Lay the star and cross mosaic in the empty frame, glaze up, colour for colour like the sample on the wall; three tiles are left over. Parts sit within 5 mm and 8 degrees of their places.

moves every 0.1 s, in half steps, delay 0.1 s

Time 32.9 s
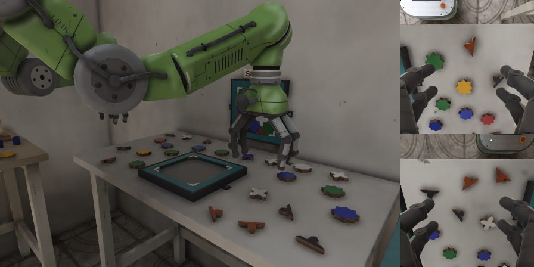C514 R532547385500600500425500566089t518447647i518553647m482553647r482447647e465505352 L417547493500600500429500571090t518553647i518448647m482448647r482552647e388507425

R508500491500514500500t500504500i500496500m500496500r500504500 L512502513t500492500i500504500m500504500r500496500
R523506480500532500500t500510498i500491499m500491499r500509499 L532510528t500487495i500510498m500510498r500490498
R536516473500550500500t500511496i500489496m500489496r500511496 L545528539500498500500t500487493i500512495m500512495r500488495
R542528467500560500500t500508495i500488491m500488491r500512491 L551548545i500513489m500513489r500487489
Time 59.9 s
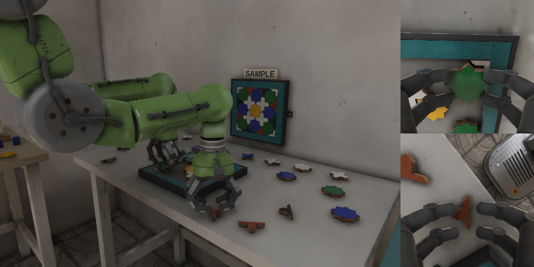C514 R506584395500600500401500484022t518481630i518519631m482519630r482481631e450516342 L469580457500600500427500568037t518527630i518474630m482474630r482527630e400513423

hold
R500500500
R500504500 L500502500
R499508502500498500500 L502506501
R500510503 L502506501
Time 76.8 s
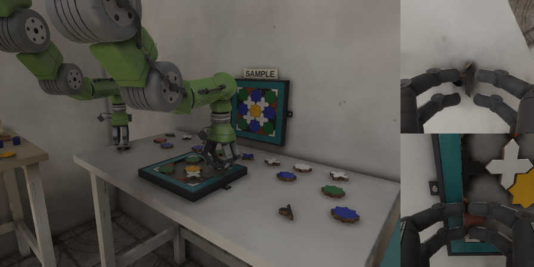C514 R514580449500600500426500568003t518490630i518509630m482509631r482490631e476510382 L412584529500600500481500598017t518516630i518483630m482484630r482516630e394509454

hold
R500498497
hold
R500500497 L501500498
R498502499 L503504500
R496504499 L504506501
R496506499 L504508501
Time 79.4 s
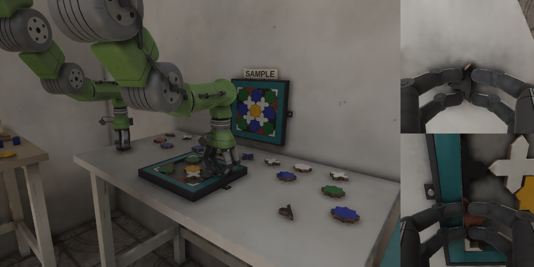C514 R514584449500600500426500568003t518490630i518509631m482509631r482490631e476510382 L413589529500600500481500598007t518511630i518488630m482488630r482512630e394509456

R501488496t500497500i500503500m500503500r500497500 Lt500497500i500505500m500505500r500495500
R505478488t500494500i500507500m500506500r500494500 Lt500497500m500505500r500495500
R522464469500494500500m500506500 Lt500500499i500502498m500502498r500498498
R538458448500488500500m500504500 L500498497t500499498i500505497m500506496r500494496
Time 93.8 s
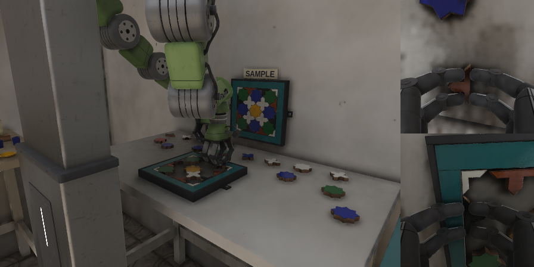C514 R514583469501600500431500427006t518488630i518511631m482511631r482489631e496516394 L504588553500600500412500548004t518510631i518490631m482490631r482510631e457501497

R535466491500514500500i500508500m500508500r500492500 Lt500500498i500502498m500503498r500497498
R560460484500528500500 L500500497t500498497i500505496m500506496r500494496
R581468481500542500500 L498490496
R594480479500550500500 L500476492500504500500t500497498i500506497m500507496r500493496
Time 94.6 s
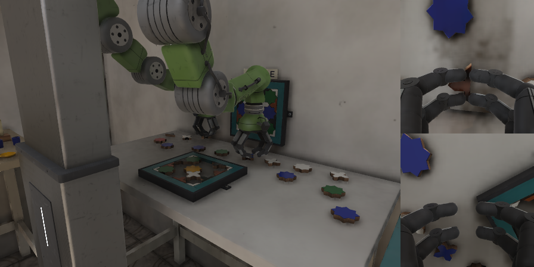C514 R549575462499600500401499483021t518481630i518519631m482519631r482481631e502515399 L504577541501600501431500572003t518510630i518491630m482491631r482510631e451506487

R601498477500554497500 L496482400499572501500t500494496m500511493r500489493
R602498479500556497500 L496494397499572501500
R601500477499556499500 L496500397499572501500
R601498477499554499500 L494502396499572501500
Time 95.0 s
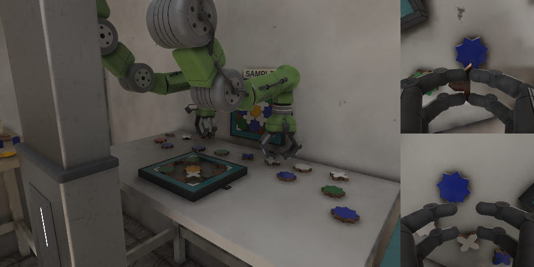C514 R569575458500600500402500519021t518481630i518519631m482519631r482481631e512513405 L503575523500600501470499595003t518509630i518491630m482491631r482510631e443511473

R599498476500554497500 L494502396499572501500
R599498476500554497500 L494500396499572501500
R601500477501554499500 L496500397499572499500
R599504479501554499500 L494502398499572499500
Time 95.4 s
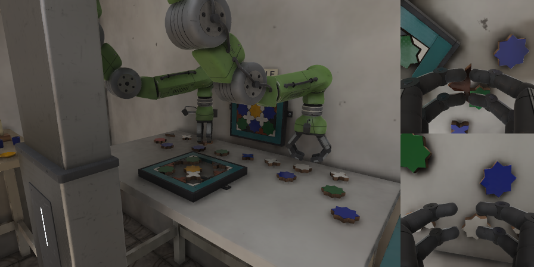C514 R590576453499600500417499555021t518481630i518519631m482519631r482481631e526509410 L502575501500600501522499597003t518509630i518491630m482491631r482510631e434514463

R591514479500552497500 L495508404499568501500
R577526483500546497500 L495514415499560501500
R550534489500538497500 L496520435497548500500
R527534494500528497500 L496520456497536500500
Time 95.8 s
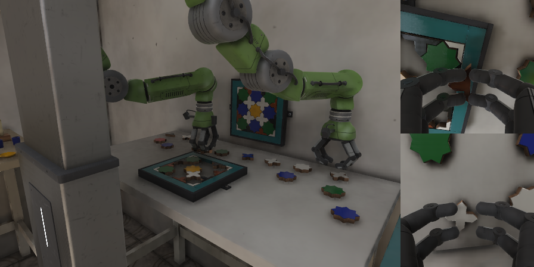C514 R607581449500600500440500580021t518481630i518519631m482519631r482481631e540503414 L502578483500600501562499579003t518509630i518491630m482491631r482510631e428515459

R510522498501514499500 L496514478499520499500
hold
Lt500495497
hold
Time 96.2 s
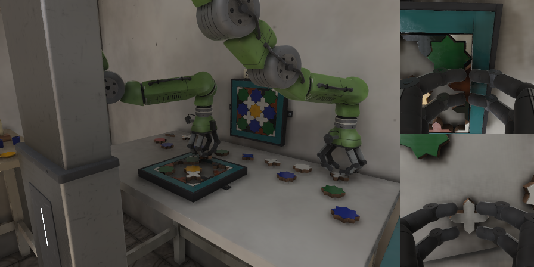C514 R609584449500600500446500584021t518481630i518519631m482519631r482481631e542502414 L502580480500600501569499573003t518510630i518491630m482491631r482510631e427516458

hold
hold
hold
L499500501
hold
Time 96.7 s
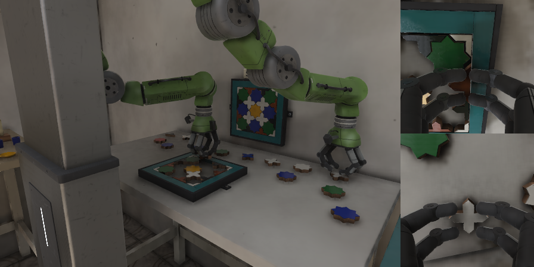C514 R609584449500600500445500584021t518481630i518519631m482519631r482481631e542502414 L502580481500600500568499573003t518510630i518491630m482491631r482510631e427516458

hold
L497498500
hold
R499498501
R502502504 L499502499
R503504505
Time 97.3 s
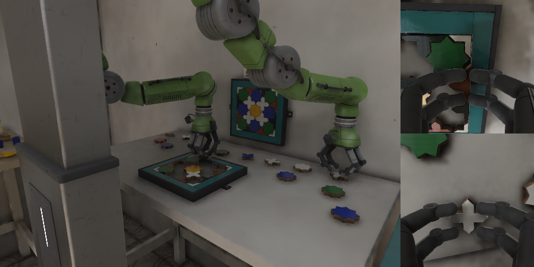C514 R609584450500600500445500584021t518481630i518519631m482519631r482481631e543501415 L502580481500600500568499573003t518510630i518491630m482491631r482510631e427516458

R503504505499498499500 L499502499
R503504505 L499502499500498500500
R504504504500498500500 L497506500
R499508501 L497508500
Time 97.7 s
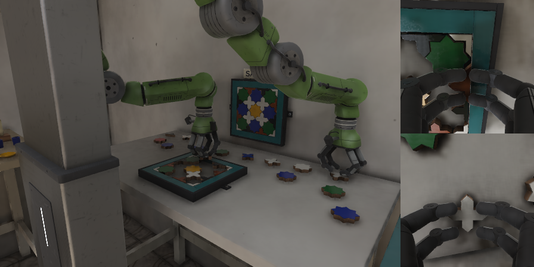C514 R610586451500600500444500583021t518481630i518519631m482519631r482481631e545499416 L502582481500600500568500574003t518510630i518491630m482491631r482510631e428516458

R500508500 L497510500
R497508500 L496510499
R499504499 L496510499
R496504499 L497510500
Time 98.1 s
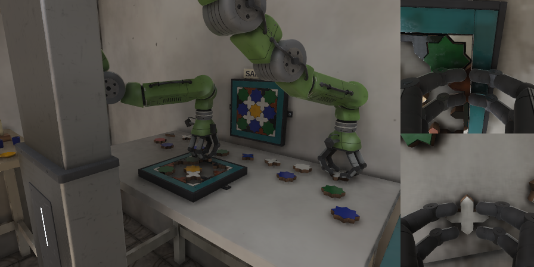C514 R611588451500600500444500583021t518481630i518519631m482519631r482481631e546498417 L502584481500600500568500574003t518510630i518491630m482491631r482510631e427516458

Lt500495498m500511492r500488492
L497500500
hold
hold
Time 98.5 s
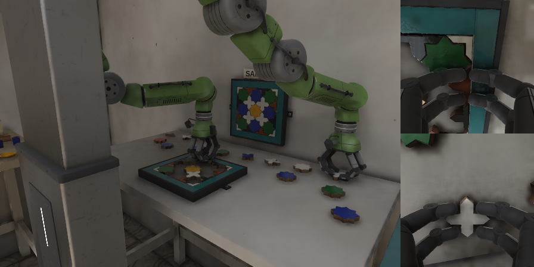C514 R610588451500600500444500583021t518481630i518519631m482519631r482481631e546498417 L502584481500600500568500574003t518509631i518491631m482491631r482510631e428516458

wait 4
Rt500505501i500496500m500496500r500504500 Lt500497498i500506496m500508495r500492495
Rt500506501i500495500m500495500r500505500 Lt500499500i500502499m500502499r500498499
Rt500505500i500495500m500495500r500506500 Lt500501500i500499500m500499500r500501500
Rt500503500i500496500m500495500r500505500 L497498500t500502500i500498500m500498500r500502500
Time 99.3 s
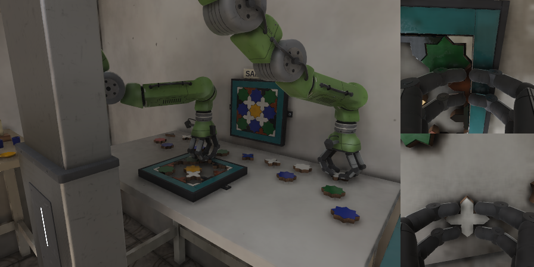C514 R610588451500600500444500583013t518486631i518515631m482515631r482484631e546498417 L502584481500600500568500574003t518510631i518491631m482491631r482510631e428516458

Rt500501498i500495497m500495497r500505497 L497488503t500503500i500497500m500497500r500503500
R496498499t500501498 L493478510t500506500i500493500m500493500r500506500
R496488499i500495497 L483466531500498500500
R490474499t500503498i500495497m500495497r500506497 L472460555500496500500
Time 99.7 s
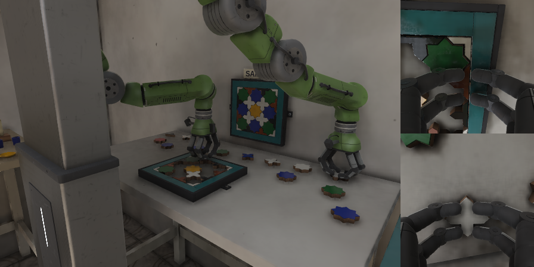C514 R610587451500600500444500583012t518486630i518514630m482514630r482486631e546499417 L500580484500600500567500574014t518515631i518485631m482485631r482515631e427516458

R469452502500498500500i500494497r500507496 L463466577500494500500
R441438503500496500500t500504498m500494497 L458480589500494500500
R414446506500494500500t500505497i500493496m500493496r500508495 L456492595500492500500
R394464507499494501500i500492496m500492496r500509495 L454498596501492501500
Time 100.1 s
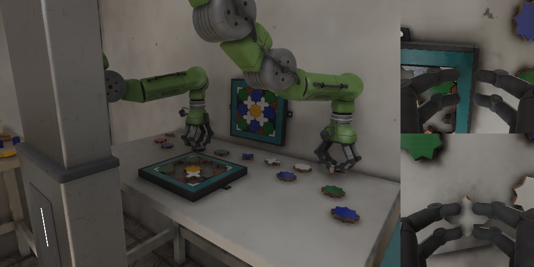C514 R602578451501600500443500582012t518486630i518514630m482514630r482486631e533506412 L494575499501600500564500576017t518516631i518483631m482483631r482516631e427515460

R386484508499494501500i500491495m500491495r500510494 L454500596501492501500e517506526
R382496509499492501500t500506497i500490495m500490495r500511494 L456500597501492501500e519504530
R382502509499492501500t500507496i500489494m500489494 L457500599501492501500e519500536
R383500508499492501500r500512493 L457498596501492501500e519496541
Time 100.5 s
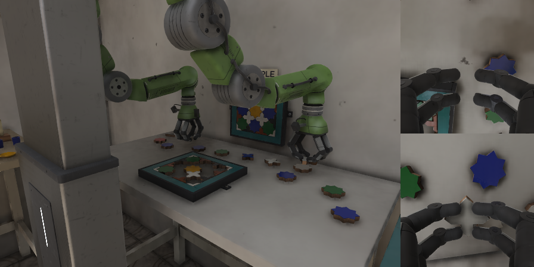C514 R579575453501600500438501579012t518486630i518514630m482514630r482486630e515514405 L484575519500600499560500580017t518516631i518483631m482483631r482516631e431515466

R381500507500492503500t500508495i500488493m500488493r500513492 L457498596503492500500e518496546
R383500508501494501500i500487493m500487493r500514492 L456500595503492500500e516492552
R383500508501494501500t500509495i500486492m500486492r500515491 L456500597501492501500e516488557
R383500508499492501500i500485491m500486491 L457498596501492501500e515486564
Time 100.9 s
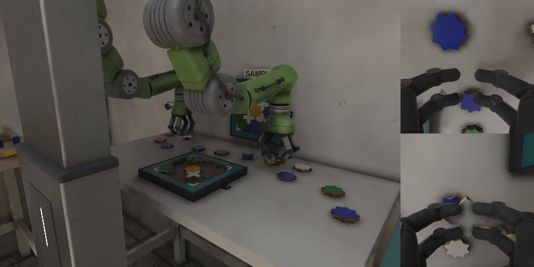C514 R554575455501600500435501576012t518486630i518514630m482514630r482486630e500517396 L475576540501600499555500584017t518516631i518483631m482483631r482516631e434514477

R383502508499492501500t500510494m500485491r500516490e478502480 L457498596501492501500e512486567
R383502508500492503500i500484490m500484490r500517489e469496459 L457498596503492500500
R383500508503494503500 L457500596503492500500
R384502506501494501500 L460504593503492500500
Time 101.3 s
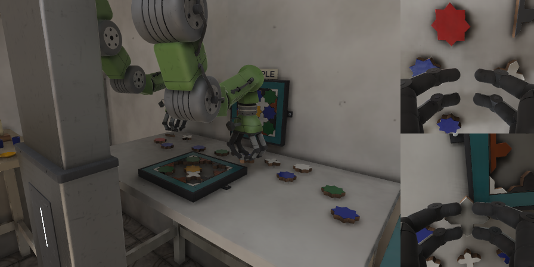C514 R527575457501600500430501572012t518486630i518514630m482514630r482486630e493517387 L465576563501600499549500587017t518516631i518483631m482483631r482516631e436509492

R390508506501492501500 L462516584501492501500
R401512505 L469526574501494501500
R424518504500496503500 L479534551503494500500
R449524503500496503500 L487534529
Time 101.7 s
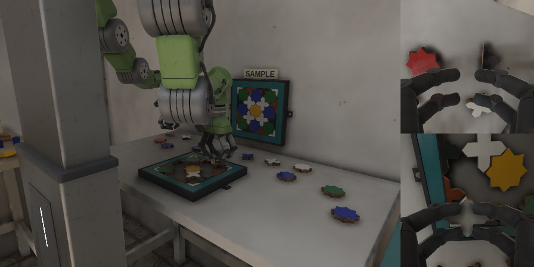C514 R508577458501600500428501569012t518486630i518514630m482514630r482486630e493517382 L459580578500600499545501589017t518516631i518483631m482483631r482516631e437502507

R474518499 L495522509
R491506498
hold
hold
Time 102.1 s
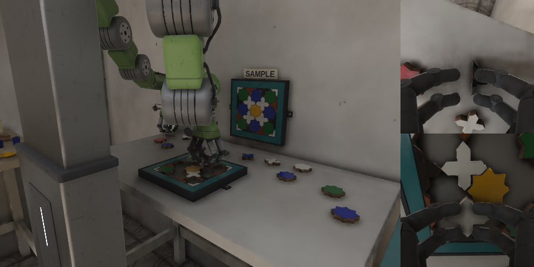C514 R503579459500600500427500568012t518486630i518514630m482514630r482486630e493517382 L457584580500600500544500590017t518516631i518483631m482483631r482516631e437502508

hold
hold
R501500499 L501500499
R503500497 L503500497
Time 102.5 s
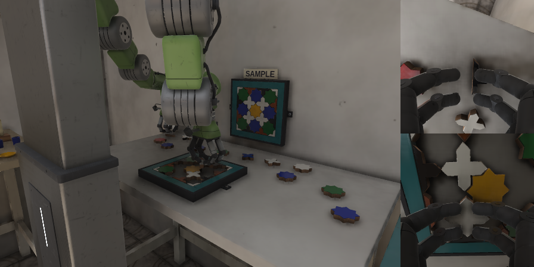C514 R503580459500600500427500568012t518486630i518514630m482514630r482486630e493518382 L457584580500600500544500590017t518516631i518483631m482483631r482516631e437502508

R503500497 L501498496
hold
hold
hold
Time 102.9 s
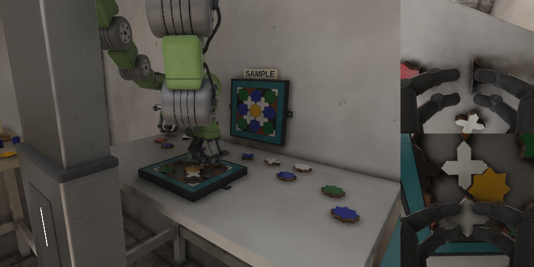C514 R503580459500600500427500568012t518486630i518514630m482514630r482486630e493518382 L458584580500600500544500590017t518516631i518483631m482483631r482516631e437502508

R500500497 L500500500
R500502497 L502502504
R500504497 L503502505
R500504497500498500500 L503500508
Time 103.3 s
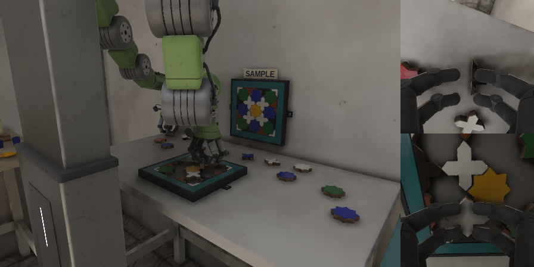C514 R503580459500600500427500568012t518486630i518514630m482514630r482486630e493518382 L458585581500600500544500590017t518516631i518483631m482483631r482516631e437501510

R501504496 L503504505
R501504496 L502502507
R500506497 L501506501
R500508497 L500508500
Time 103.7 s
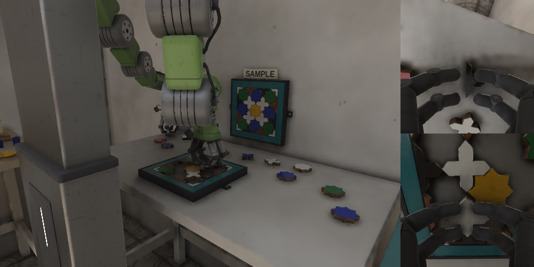C514 R504582459500600500426500567012t518486630i518514630m482514630r482486630e493518382 L459586583500600500544500590017t518516631i518483631m482483631r482516631e438499512

R500510497 L500508497
R499510499 L501504499
R499510499 L500504497
R497508497 L500502497
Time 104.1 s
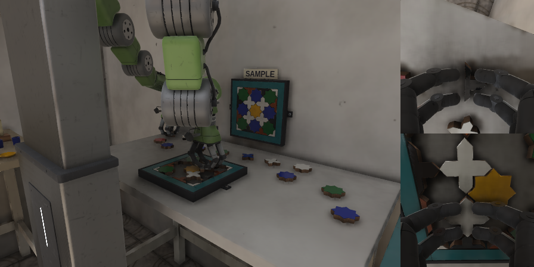C514 R503584459500600500426500567012t518486630i518514630m482514630r482486630e493518382 L459588583500600500544500590017t518516631i518483631m482483631r482516631e438498513

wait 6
L500496497
hold
hold
Rt500508495i500486492m500487492r500514491 Lt500497500i500502500m500502500r500498500
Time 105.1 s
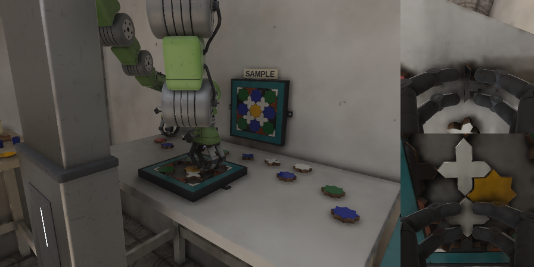C514 R503584459500600500426500567012t518486630i518514630m482514630r482486630e493518382 L459588583500600500544500590017t518516631i518483631m482483631r482516631e438498513

Rt500504498i500494497m500494497r500506497 L498500496t500493500i500505500m500505500r500495500
Rt500499500i500501500m500500501r500500501 Li500505500r500495500
R501498499m500501500r500499500 Li500505500m500505500r500495500
R504488498t500498500i500502500m500502500r500498500 Lt500497500i500505500m500505500r500494500
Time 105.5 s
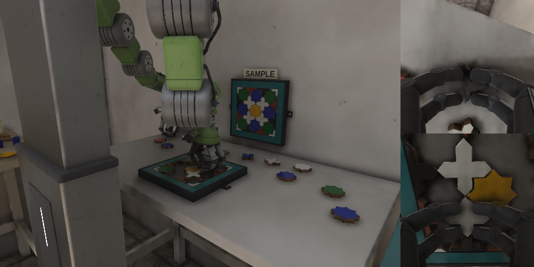C514 R503584459500600500426500567013t518485630i518514630m482514630r482485631e493518382 L458588583500600500544500590005t518510631i518489631m482489631r482511631e438498513

R510478501t500496500i500504500m500504500r500496500 Lt500497500i500505500m500505500r500495500
R532466510t500496500i500504500m500504500r500496500 Lt500501499i500501499m500501499r500499499
R558460519500498500500 L501496496t500499498i500505497m500504497r500496497
R579466528m500502500 L501488496t500498497i500506496m500505496r500494496
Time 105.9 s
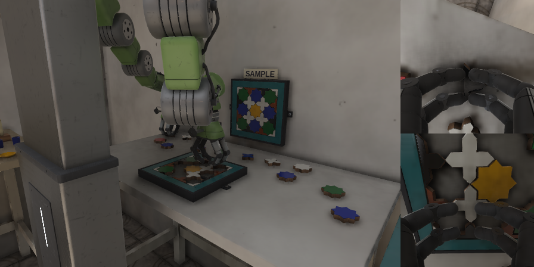C514 R510578461500600500426500567021t518481630i518518630m482518630r482482631e494517386 L458588583501600500544500590003t518509630i518490630m482490630r482509631e438498513

R593480535499496499500 L502476491
R598492534 L503456473499502501500t500497498i500506497m500506497r500493496
R598496534501496499500 L504440447499504501500t500496497i500506496m500507496
R600498533501496499500 L505444419500506500500i500507496m500508496r500492495
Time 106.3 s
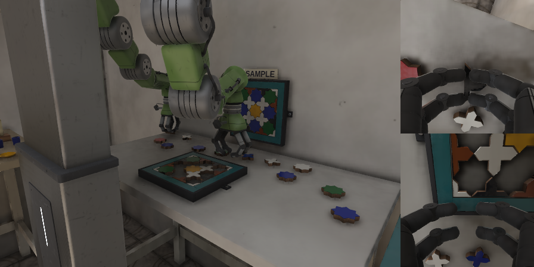C514 R530576469499600500424500565022t518481630i518518630m482519630r482481631e498517398 L459580578500600500545500589003t518509630i518491630m482490630r482509631e437504505

R600498533501496499500 L509462398500508500500t500495497i500508495m500508495r500491494
R598500534 L508482389499508501500i500509495m500509495r500490494
R597504533500496497500 L509494388499506501500t500494496m500510494r500489493
R590516532 L509500388497506500500
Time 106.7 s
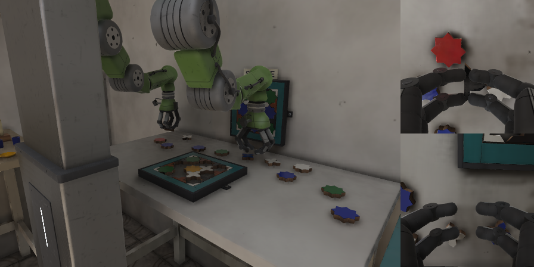C514 R551576476500600500422500563022t518481630i518518630m482519631r482481631e509513412 L461575556500600501550499587003t518509630i518490630m482490630r482509631e433512483

R577528528501498499500 L511502389497506500500
R552536520501498499500 L510502390497508500500
R529534510501498499500 L509502388499508499500
R509522502 L508500386499506499500
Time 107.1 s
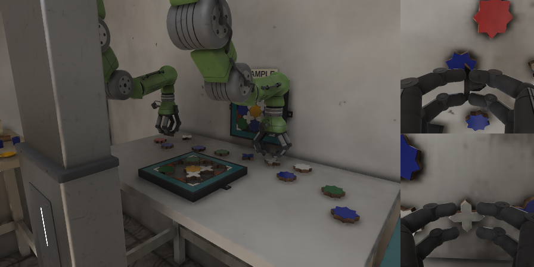C514 R564584481499600499421500562022t518481630i518518630m482519631r482481631e517510420 L463575530500600501555499584003t518509630i518490630m482490630r482509631e426516465

L508500386499506499500
Re499498499 L508500386497506500500e455504436
L508502389497506500500
L508502389497508500500
